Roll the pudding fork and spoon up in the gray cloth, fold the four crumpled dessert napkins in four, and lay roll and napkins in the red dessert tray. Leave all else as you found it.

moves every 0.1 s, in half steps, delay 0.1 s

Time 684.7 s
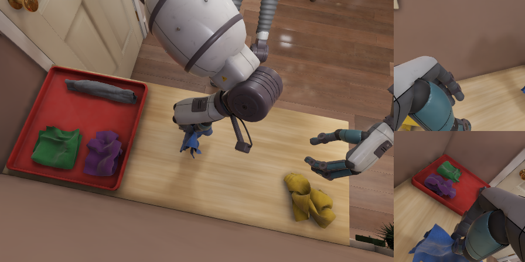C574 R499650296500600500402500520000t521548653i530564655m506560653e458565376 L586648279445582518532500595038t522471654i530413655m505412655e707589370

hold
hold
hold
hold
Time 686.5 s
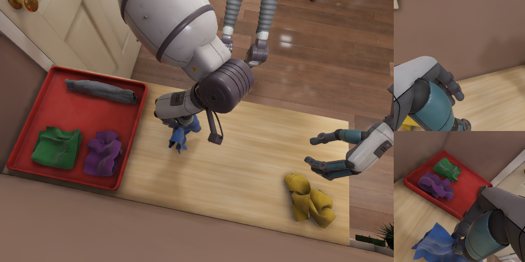C574 R487652301506600499402506521000t521548653i530564655m506560653e446565384 L585648279445582518532500595038t522471654i530413655m505412655e707589370

R439508520500502494500
R439508520499502492500
R439508518497502492500e456506544
R440508518498500494500e460506542
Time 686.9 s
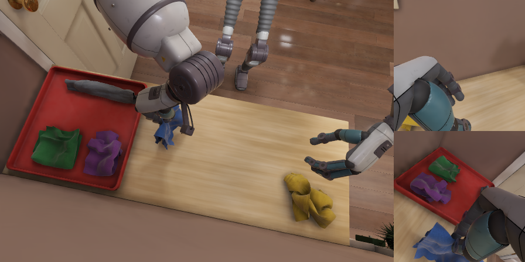C574 R475654305511599498403511521000t521548653i530564655m506560653e436568392 L586648279445582518532500595038t522471654i530413655m505412655e707589370

R442508515498500494500e464504541
R441510513500500494500
R438506512498502494500
R438506512497502492500
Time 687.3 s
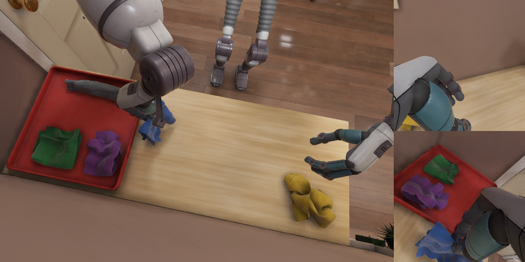C574 R463656308515599497403515521000t521548653i530564655m506560653e429569401 L586648279445582518532500595038t522471654i530413655m505412655e707588370

R438506512497500492500
R436508513499500492500e472506540
R436508513498500494500
R436506513498502494500
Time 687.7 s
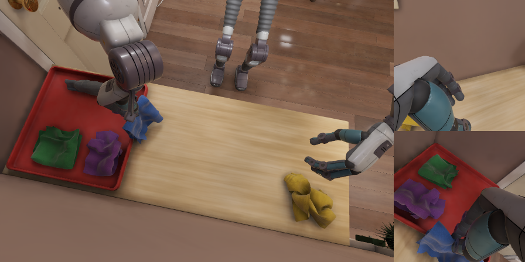C574 R451657311520598496404521521000t521548653i530564655m506561653e422572409 L585648279445582518532500595038t522471654i530413655m505412655e707588370

R438504510498500494500
R438506510
R438510512499500496500
R440510511e483508530
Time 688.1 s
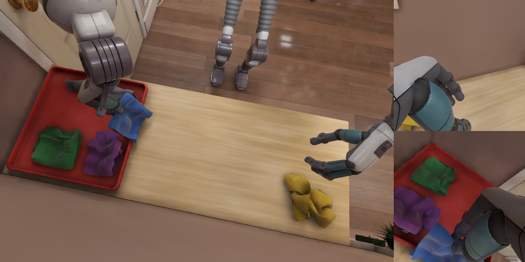C574 R438658313524597495405525521000t521548653i530564655m506561653e417574417 L586648279445582518532500595038t522471654i530413655m505412655e707588370

R438512512e485504529
R438512512e489504521
R436514513
R438516512
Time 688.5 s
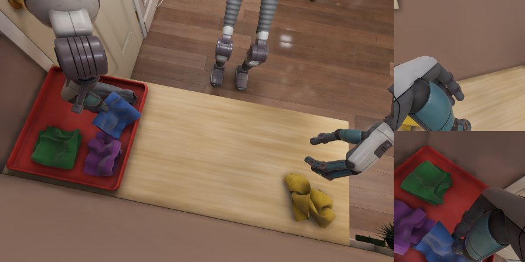C574 R426661315525597494406526521000t521548653i530564655m506561653e414576422 L586648279445582518532500595038t522471654i530413655m505412655e707588370

R438516512
R439520514
R440518511e492508518
R442518511e493506515
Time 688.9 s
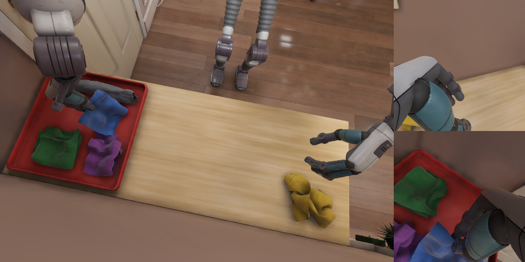C574 R413664318525597494406526521000t521548653i530564655m506561653e412579427 L585648279445582518532500595038t522471654i530413655m505412655e707588370

R447516511e494504513
R450516510
R455518510
R457516510
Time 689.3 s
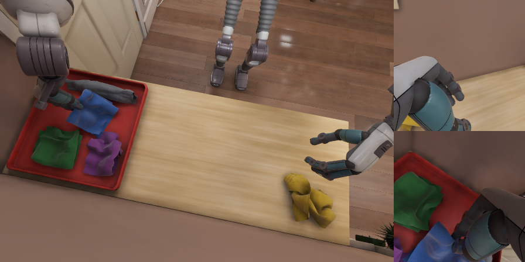C574 R402668320525597494406526521000t521548653i530564655m506561653e410580429 L586648279445582518532500595038t522471654i530413655m505412655e707589370

R460516508501500502500
R460516508499502504500
R462518507500500506500
R460518508
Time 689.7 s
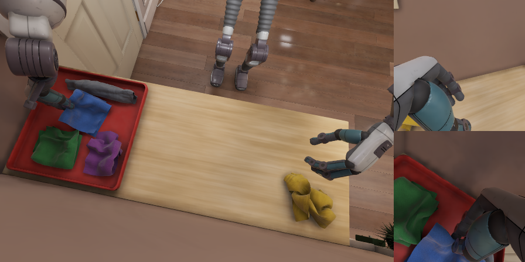C574 R394671322524597495405525521000t521548653i530564655m506561653e410582431 L586648279445582518532500595038t522471654i530413655m505412655e707589370

R464516507501500504500
R466516506502502506500e503500497
R470514505500500506500
R472514506500500506500
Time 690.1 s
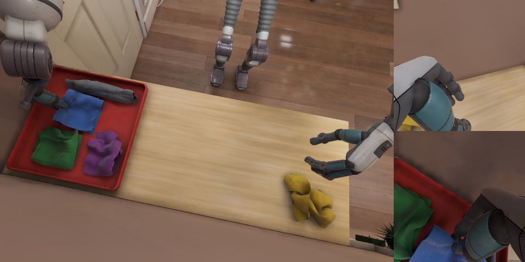C574 R386675323521598495405522522000t521548653i530564655m506560653e409584431 L585648279445582518532500595038t522471654i530413655m505412655e707589370

R473514508e497520503 Le500498500
R476510505501500504500e498520505
R480510503501500504500
R486508503
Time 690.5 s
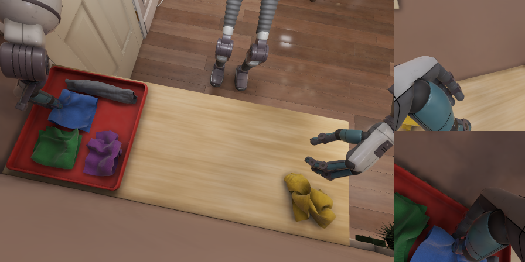C574 R380677324518598496404519522000t521548653i530564655m506560653e409586431 L586648279445582518532500595038t522471654i530413655m505412655e707588370

R492504501
hold
hold
hold
